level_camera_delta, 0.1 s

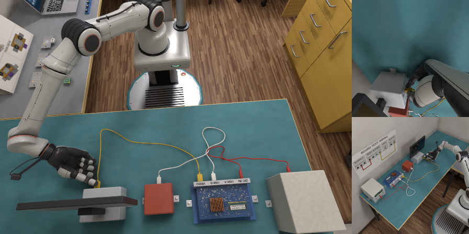R -348 790 102, 86 4 -51, 4 99 15, 0, tips 15 58 174, 28 81 178, 10 64 89, -14 61 79, -31 60 72. Base. Camera 841, -4 90 44, 100 4 0

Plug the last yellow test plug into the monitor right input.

R503497494498500499500t510522491i500471487m500500500r500500500l501500500 B500500500
